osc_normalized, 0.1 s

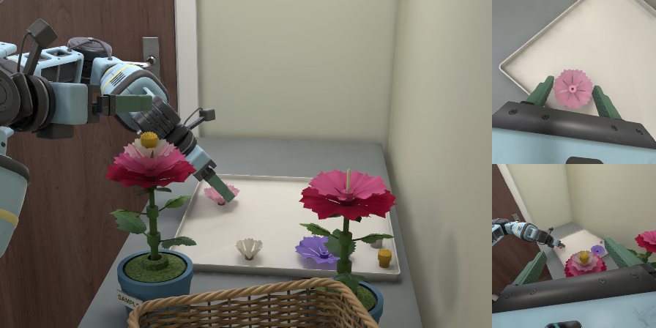R 418 -35 352, 43 88 -21, 90 -42 10, 110. L 481 426 40, 53 33 -79, 53 -85 0, 74. Camera 741 -951 619, -14 93 -35, 99 15 0

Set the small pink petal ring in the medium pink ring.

[0.000, 0.000, 0.000, 0.000, 0.000, 0.000, -1.00, 0.004, -0.005, 0.059, 0.000, 0.000, 0.000, -0.30]
